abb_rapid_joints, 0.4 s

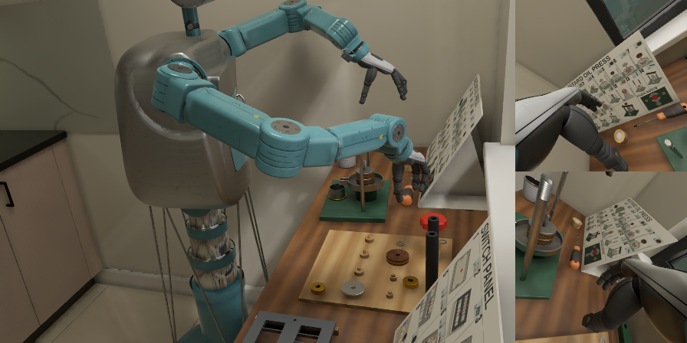R joints 74 40 -82 85 74 -45 0, 566 -148 108, 0 1 -100, 70 71 0, 59, tips 15 10 124, 24 84 125, 6 84 125. L joints 111 40 -106 108 63 -71 80, 543 166 262, 0 0 -100, -100 -8 0, 96, tips 15 12 123, 24 -105 124, 6 -106 125. Torso joints 338. Base. Camera 380 -1303 680, -14 91 -39, 99 10 -12
T_ROB_R: MoveAbsJ [73.9,39.6,-82.2,85.2,73.8,-45.1,0.3], vmax, fine, tool0;
T_ROB_R: g_MoveTo 59.5;
T_ROB_R: Set_thumb [14.8,9.5,124.3];
T_ROB_R: Set_index [24.0,83.9,125.4];
T_ROB_R: Set_middle [6.4,84.1,125.2];
T_ROB_L: MoveAbsJ [111.1,40.0,-105.6,108.2,62.5,-71.0,79.6], vmax, fine, tool0;
T_ROB_L: g_MoveTo 96.0;
T_ROB_L: Set_thumb [15.2,12.0,123.1];
T_ROB_L: Set_index [23.9,-105.4,124.4];
T_ROB_L: Set_middle [6.0,-106.2,125.3];
Set_torso [338.4];
Set_base [0.0,0.0,0.0];

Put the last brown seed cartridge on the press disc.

T_ROB_R: MoveAbsJ [68.5,51.4,-80.3,85.0,90.3,-42.0,-26.5], vmax, fine, tool0;
T_ROB_R: g_MoveTo 59.4;
T_ROB_R: Set_thumb [14.8,9.7,124.3];
T_ROB_R: Set_index [24.0,84.1,125.4];
T_ROB_R: Set_middle [6.3,84.0,125.2];
T_ROB_L: MoveAbsJ [111.2,40.0,-105.6,108.2,62.6,-71.1,79.6], vmax, fine, tool0;
Set_base [-0.2,-0.2,0.0];
